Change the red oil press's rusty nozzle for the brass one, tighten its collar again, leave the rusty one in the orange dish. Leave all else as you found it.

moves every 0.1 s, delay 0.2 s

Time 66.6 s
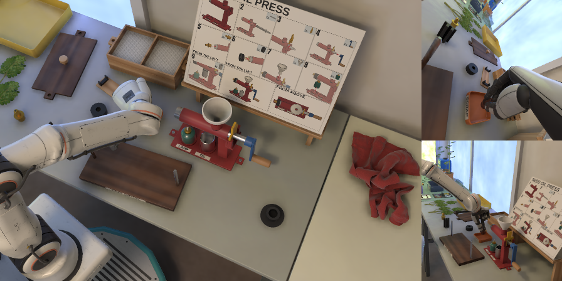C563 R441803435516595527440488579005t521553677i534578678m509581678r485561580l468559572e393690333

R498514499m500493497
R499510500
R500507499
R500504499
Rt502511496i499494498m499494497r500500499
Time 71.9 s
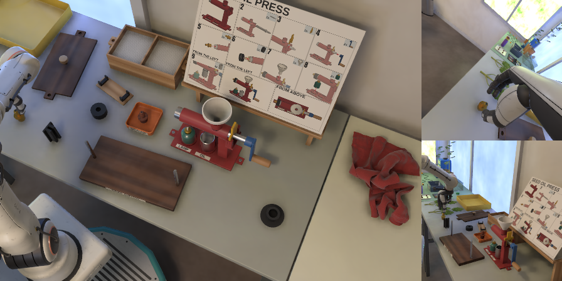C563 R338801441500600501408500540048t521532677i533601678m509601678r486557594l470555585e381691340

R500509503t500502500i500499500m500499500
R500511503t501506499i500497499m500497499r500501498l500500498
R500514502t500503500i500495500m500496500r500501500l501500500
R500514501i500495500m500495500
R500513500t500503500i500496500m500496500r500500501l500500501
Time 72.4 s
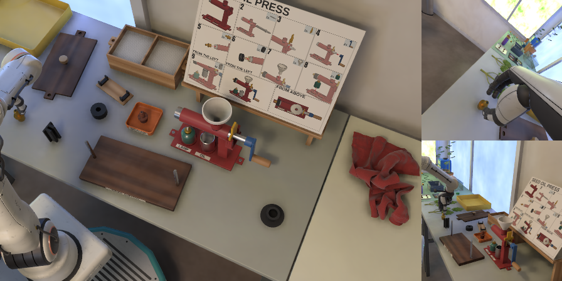C563 R337806443500600500408500540034t521540676i533594678m509595677r486557593l470556584e380692345

R500510500m500499500
R500506499t501508498i500496499m500497499r500500497l500500497
R501503499t500503500i500497500m500496500r500499500l501500500
R501501499t500502500i500496500r500500501
Rt499500501i500497501m500497501
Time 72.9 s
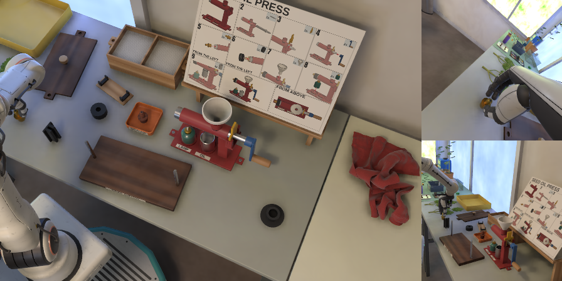C563 R337811443500600500408500540021t522546675i533588677m509590677r486557592l470555583e380693348

Rt499502500i500496500m500496500
Rt500503500i500495500m500495500
Rt500503500i500495500m500495500
Rt500503500i500495500m500495500
Rt500503500i500495500m500495500
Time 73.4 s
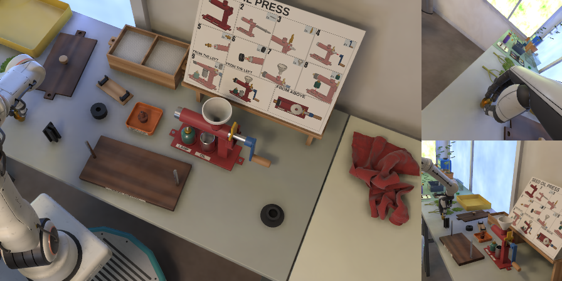C563 R337812443500600501408500540013t521548676i533582678m509583678r486557594l470555585e380693348

Rt500498500i500500499m500495500
Rm500495500
R500497499m500495500
R501493499t501505499i500496500m500499499r500500499l500500499
R502486499500500499500t501510498i499494499m500499498r500500496l500500496
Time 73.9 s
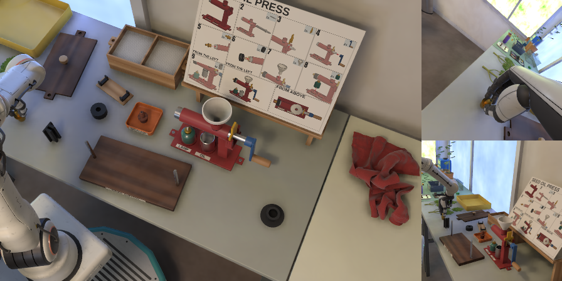C563 R337811443500600500408500540011t521546676i534581677m509576678r486557594l470555585e380693347

R505481499499500497500t501508499i499495500m500501499
R511478500496499494500i499495499r500500496l501501496
R520477500494499491500t501507498i499494498m499498499r500500496l501501496
R530479500494500487500t501508498i498493497r500500496
R538482499493500485500t502509497i498492497m500497499r500501496l500501497
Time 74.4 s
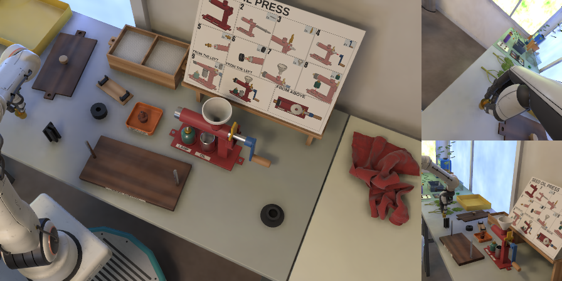C563 R343802443508600496408509539007t521550676i534580679m509576677r486557588l470556579e380692344

R545484499493500484500t502510497r500501496l500501497
R549487499493500484500t503512497i498491497m500498499r499501496l500501497
R551488497493500484500r499501496l500501497
R552490497493500484500t503512497i498489497m500496499l500501497
R552491497493501485500i498489496m500497499r500502498l500501498
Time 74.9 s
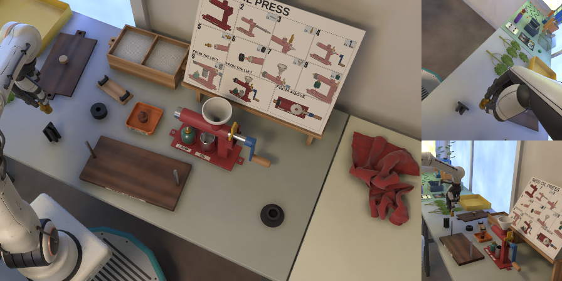C563 R368794442535592485415538537005t521551676i534580679m509574676r486558582l470558574e381692345

R551492496493501485500
R552492497492500484500
R552493497492500484500r499502499
R553494498492500484500
R553494497493499484500
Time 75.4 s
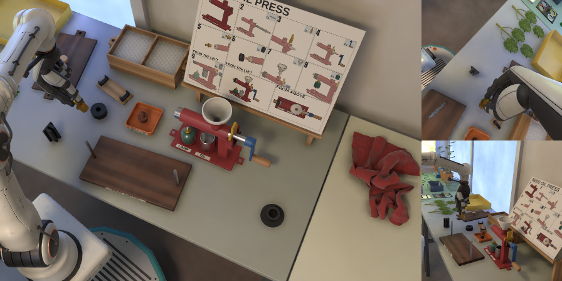C563 R397789441558577474429563532004t521551676i534580678m509573676r486560580l469559572e383694351

R553495497493499484500
R552495496493500484500
R552496494493500484500
R552496492493500484500
R553497490493500484500
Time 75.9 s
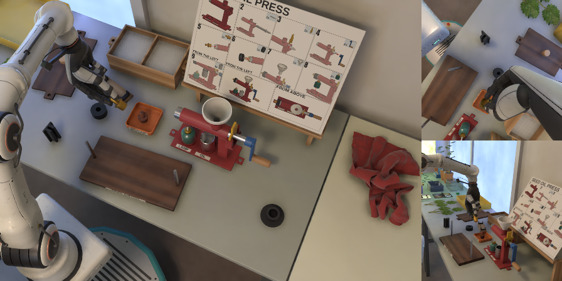C563 R427785439576555466450584523004t521551676i534580678m509573676r485561580l469559572e386697358

R551498490493500485500
R545499489493500487500
R536499490495500490500
R525499492497500493500t503513496i497488496m500499500
R515499494
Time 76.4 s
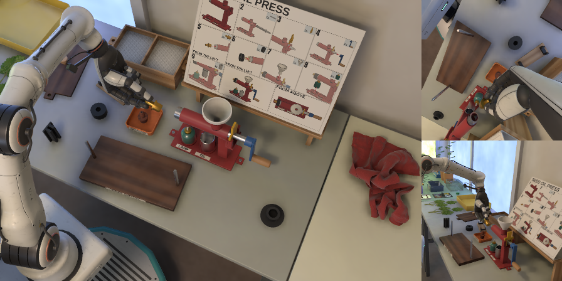C563 R453782434586531460472595513004t521551676i534580678m509573676r485561580l469559572e390699364

R506500496499499499500
hold
R500499498
hold
hold
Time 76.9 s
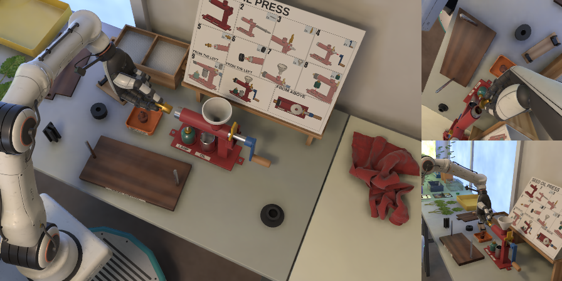C563 R457782433587528460474596512004t521551676i534580679m509573677r485561580l469559572e391700364

hold
R503498498500500499500
R506498497
R508497495500501500500
R509496494500501500500
R509497495
R506499496500500499500t504512496
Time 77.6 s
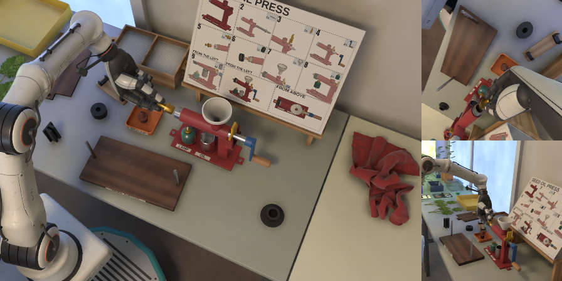C563 R459782432587528459475596512004t521551676i534580679m509573677r485561580l469559572e392699364

R504500497498500495500
R503501497496500492500
R502503498495500490500
R501505498495500490500
R501506498495500490500
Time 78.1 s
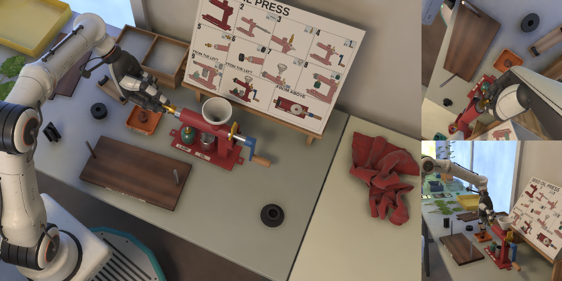C563 R462782430589519458483598508004t521551676i534580679m509573677r485561580l469559572e392701366

R501506498495500490500
R501504498497499492500
R501503498498499495500
Ri497487495m500499500
R500500499499500499500
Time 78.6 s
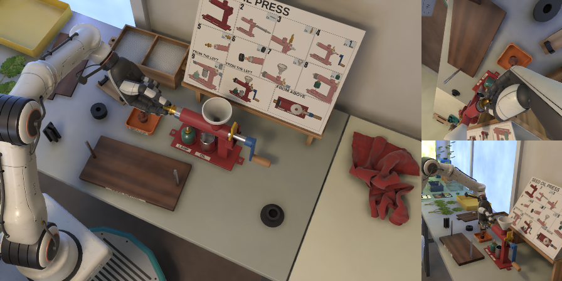C563 R463784430590501457499600501004t521551676i534580679m509573677r485561580l469559572e391704371

hold
hold
hold
hold
R500499497
hold
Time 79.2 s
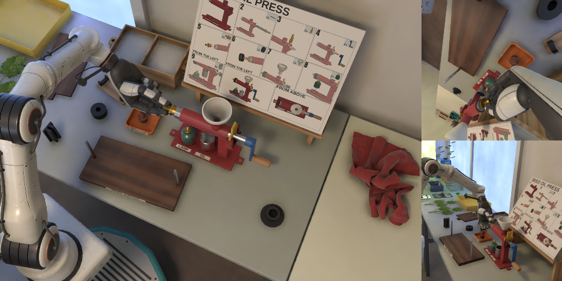C563 R463784430590499457501600500004t521551676i534579678m509573677r485561580l469559572e391704372

hold
Rt505513496m500501500
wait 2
R502499497
R504499496
R506499495
R508499495
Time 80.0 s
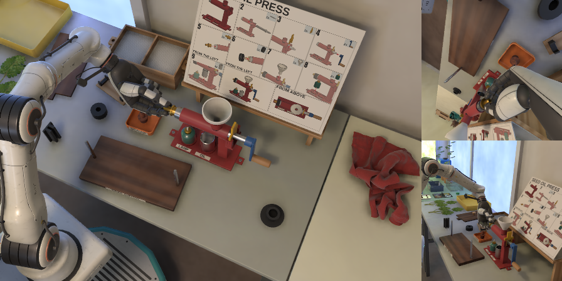C563 R464784429590499457501600500004t521551676i534579678m509573677r485561580l469559572e391704372

R507499495
R505499496
hold
hold
Rt504509498i498491497
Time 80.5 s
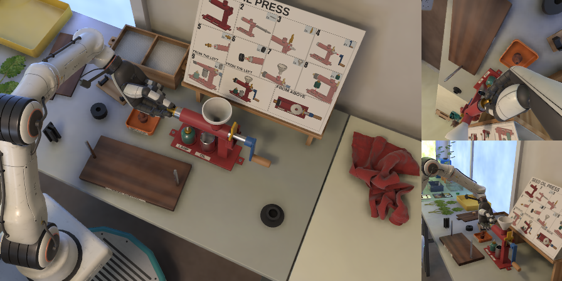C563 R466784429590499457500600500005t521550676i534579678m509573677r485561580l469559572e392704371

Rt501503499i499497499
Rt500499500i500501500
R502499497499500501500t500499500i500501500m500502500
Rt500498500i500502500m500503500
R500499498t500498500i500502500m500504500
R497499500t501494500i500507500m500509501r500499502l500499502
R494499501t501490500i499512499m500519501r500500505
R490499503t501493500i499510499m500516501r500497508l501497507
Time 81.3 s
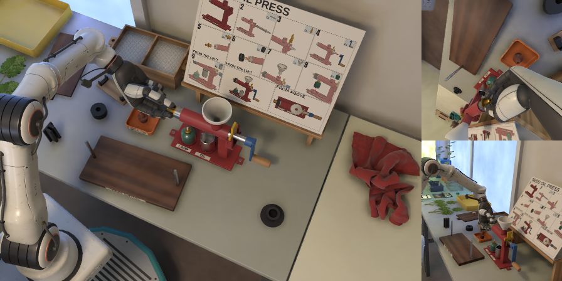C563 R466784428590500457500600499011t520547676i534583679m509577676r485561580l469559572e392704371

R486499505t500501500i500501500m500504501r500499504l501499505
R482499507501500503500t500498500i500502500m500502500r501496506l501499503
R479499508503500506500t500492500i500507500m500507500r501498505l501498504
R478499508505500509500t500486500i500514500m500514500r500498505l501498504
R476499508507500512500t500484500i500516500m500516500
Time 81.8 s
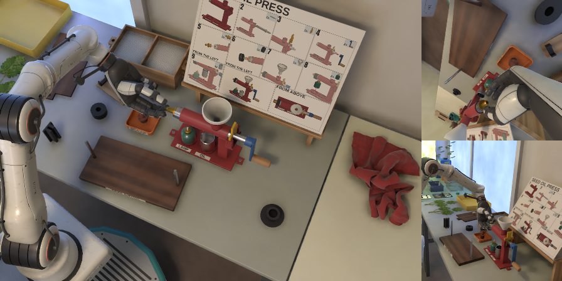C563 R459785432590503457497600500030t521540676i534592678m509592677r486557589l469556579e390704372

R476500507508500515500m500511500r500501502l500500502
R476500506508500517500l500501502
R477501505509500518500
R477502505509500519500
R477503505509500518500
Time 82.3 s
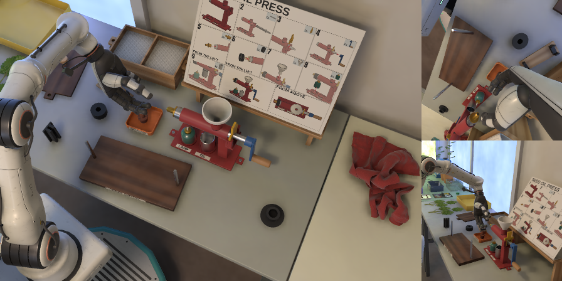C563 R445787436586531460471595511066t521523676i534610678m509610678r486557594l469555584e388700366

R477504505509500518500
R478504504509501518500
R478505504509501518500
R478505504509500518500
R478505504509500518500
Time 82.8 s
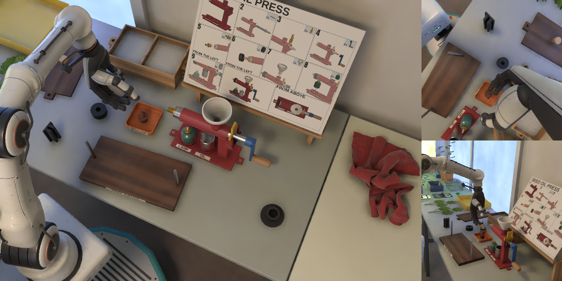C563 R431791440570563467442578525066t521522676i534610678m509610678r486557594l469555584e389697359

R479504504509500519500
R479505504509500519500
R480505504509500518500
R481506503509500518500
R483507503509500518500
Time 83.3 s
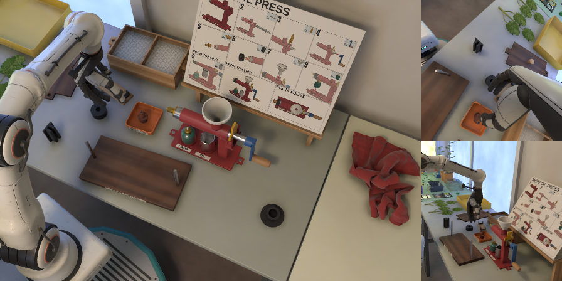C563 R417796444545587479420550534066t521522676i534610678m509610678r486557594l469555584e391695354

R485509503509501518500
R487510502508501518500
R489512501508500517500
R493512501507500514500
R496512500505501511500
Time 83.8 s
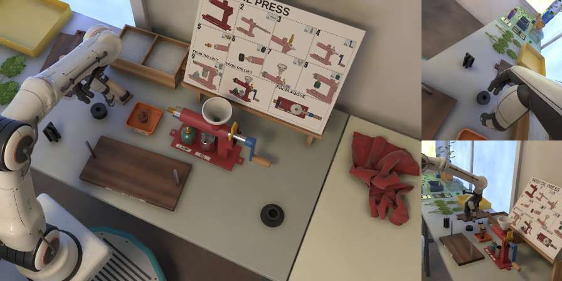C563 R407801447515599493409516539066t521522676i534610678m509610678r486557594l469555584e395695354

R498510499503501507500
R499507499502500503500
R499503499501500501500
hold
hold
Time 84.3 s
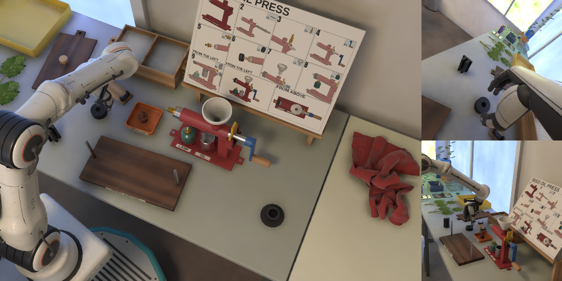C563 R404807447500600500408500539066t521522676i534610678m509610678r486557594l469555584e397697356

R500501498
R500505499t500503500i500498500m500498500
R500509499t500505500m500499500
R500512499t501514498i499494499m500495499r499500497l501500498
R500513499t500501500i500499500m500499500r499500500l501500500
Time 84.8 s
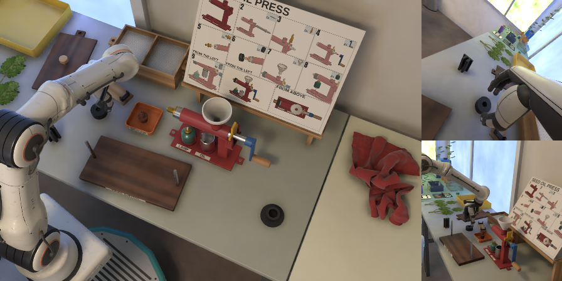C563 R404809447500600500408500540063t521525676i534609678m509609677r486557594l469555584e398697356

R500514499t501508499i500495499m500495499r500500498l501500498
R500513499t500494501i500501501m500501501r500500502l500500501
R500510499m500501501l500500501
R500507498t499493501
R500504498t500502501i500497500m500498500
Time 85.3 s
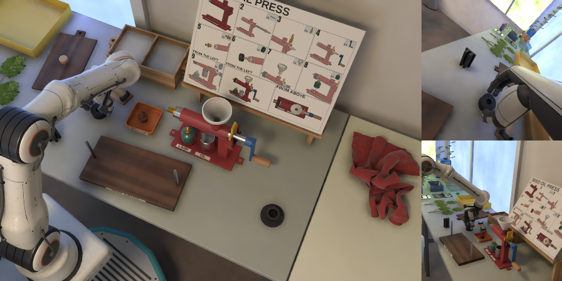C563 R404817448500600500408500540057t522528676i533606678m509607678r486557594l470555584e399699360

Rt500509500i500491500m500491500
Rt500503500i500497500m500496500
Rt500510498i500495499m500495499r500500498l501500499
Rt502524494i499489497m500491496r500500496l501501496
Rt503537489i498482495m500484494r500500496
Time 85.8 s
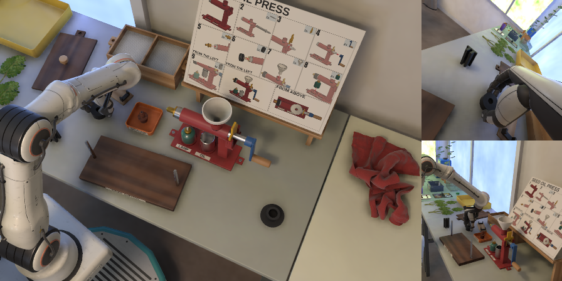C563 R404818447500600500408500540049t521531677i533602678m509601678r486557594l470555584e399699360

Rt504537489i498481495m499484494r500500496l501501496
Rt504537489i498479495m499483495r500500496l501501497
R500499499r500501496l501501497
Rr500501496l500501497
Rt504537488r500501496l500501497
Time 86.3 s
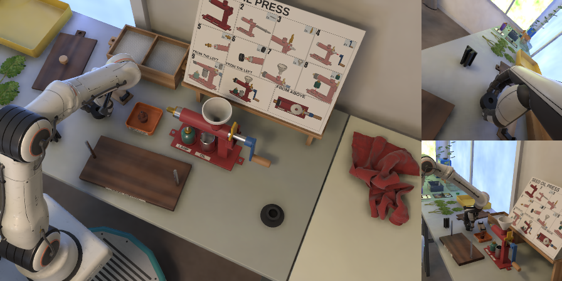C563 R404818447500600500408500540044t521535676i534600678m508599677r486557587l470557578e399699360

hold
R500498500r500501496l500501497
hold
R500499499
Rr499502498l500501499
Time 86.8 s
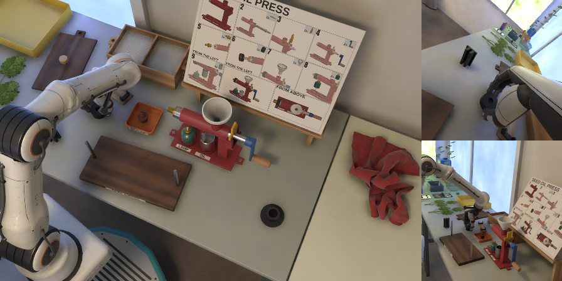C563 R404818448500600500408500540044t521535676i534601678m508600677r486559581l469559574e399699360

hold
R500497499
R500494499
R500489499
R501484498499499499500
R502480498496498496500
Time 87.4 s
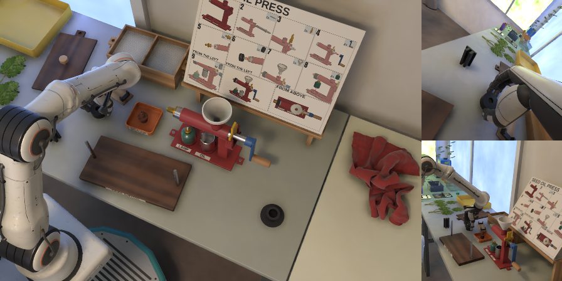C563 R404817448500600500408500540044t521535676i534601678m508600677r486560580l469560573e399699359

R504478499493497494500
R507480499490495491500
R511484498488494489500
R512486498487494488500
R514488497487494487500
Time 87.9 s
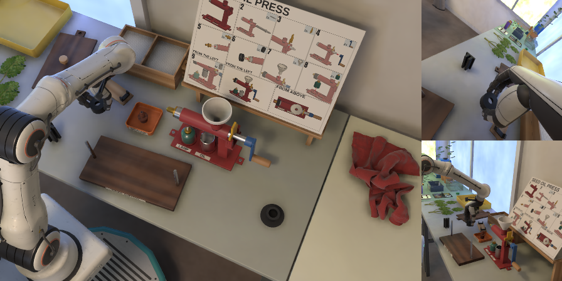C563 R407807447512599489407515533044t521535676i534601678m508600677r486560580l469560573e397699360

R516489496487493486500
R517490495487493487500
R518490495486493487500
R518491495486494487500
R519491495486494486500
